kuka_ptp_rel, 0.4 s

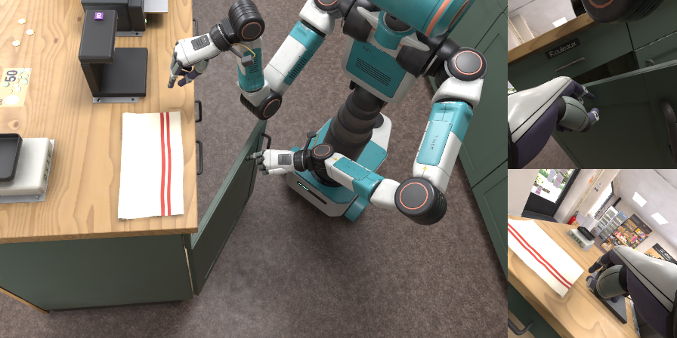R joints 52 3 10 132 -23 -115 -2, 536 -323 965, 30 -17 -94, 81 -48 34, 0, tips 18 53 117, 21 78 123, 6 35 99, -9 29 92, -21 31 87. L joints 81 23 -124 113 -29 -42 124, 408 -131 630, 9 -51 -86, -68 59 -42, 0, tips 18 -50 117, 22 -89 123, 5 -29 74, -8 -26 70, -17 -29 63. Torso joints 241. Camera 1000 205 1769, -43 -25 -87, -64 77 9

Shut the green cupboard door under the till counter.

R: PTP_REL {A1 0.07, A2 0.01, A3 0.00, A4 -0.01, A5 0.01, A6 -0.05, A7 -0.02}
L: PTP_REL {A1 -8.08, A2 -12.83, A3 8.22, A4 -13.57, A5 0.52, A6 -4.48, A7 -9.24}
L: SET_index({index_x 0.6, index_y -1.1, index_z -0.1})
